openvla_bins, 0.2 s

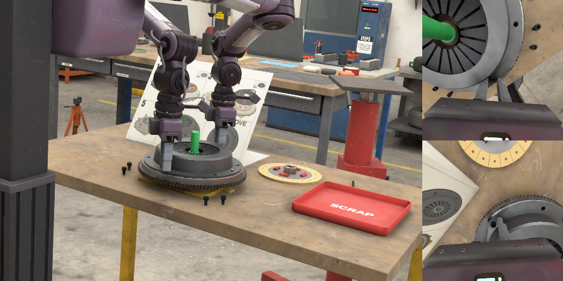R 22 20 1675, -9 97 24, 25 26 -93, 20. L -111 58 1476, -9 97 24, 25 26 -93, 20. Base. Camera 1296, 9 -97 -24

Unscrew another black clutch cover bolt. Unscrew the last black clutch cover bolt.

128 128 128 128 128 128 1 128 128 128 128 128 128 0 128 128 128
